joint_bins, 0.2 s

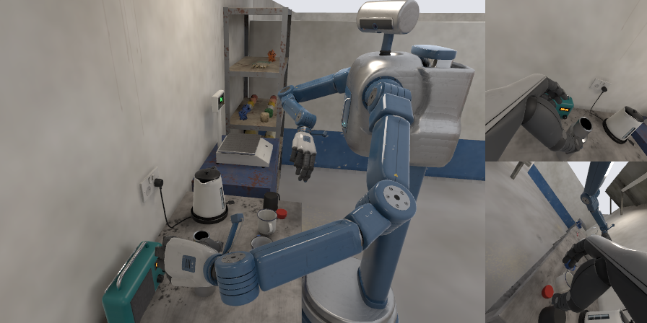R joints 65 34 -99 139 36 -43 12, 350 124 202, 20 28 -94, -20 95 24, 83, tips 21 14 176, 34 119 178, 9 119 178, -14 58 94, -31 56 85. L joints 15 67 3 52 126 -76 -16, 649 766 293, 14 -83 -54, -99 -15 -3, 104, tips 21 -4 177, 30 -129 178, 5 -129 178, -18 -129 173, -39 -137 151. Torso joints 577. Camera 406 1387 869, 15 -89 -44, -98 -17 0

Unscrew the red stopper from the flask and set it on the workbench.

128 128 128 128 128 128 128 157 128 128 128 128 128 128 128 128 128 128 128 128 128 128 128 128 128 128 128 128 128 128 195 128 128 128 128 128 128 128 128 128 128 128 128 128 130 129 128
